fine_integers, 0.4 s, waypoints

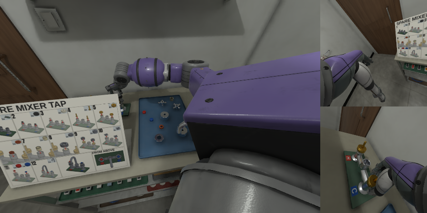R 580 -368 86, -1 -1 -100, 98 -18 -1, 36, tips 14 20 124, 24 71 126, 7 73 126, -10 40 62. L 401 291 319, 0 0 -100, -100 0 0, 96, tips 15 12 123, 21 -106 124, 4 -106 125, -13 -107 122. Base. Head -60 43. Camera 124 -72 483, 37 -64 -68, -86 -51 0
57998,-36762,8570,24057,20138,-218,3629,1404,2043,12449,2418,7070,12594,673,7275,12592,-968,4015,6172,40124,29076,31922,22210,-22202,59,9600,1507,1203,12308,2107,-10568,12423,400,-10621,12529,-1251,-10690,12154,0,0,0,-10385,7420

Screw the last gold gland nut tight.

58030,-36824,8717,22621,21759,-9,1829,1550,3434,12180,2307,6176,12377,616,6469,12368,-979,4017,6373,40152,29091,31937,22211,-22204,49,9600,1507,1203,12308,2107,-10567,12423,401,-10620,12530,-1251,-10691,12154,4,-2,0,-10367,7419
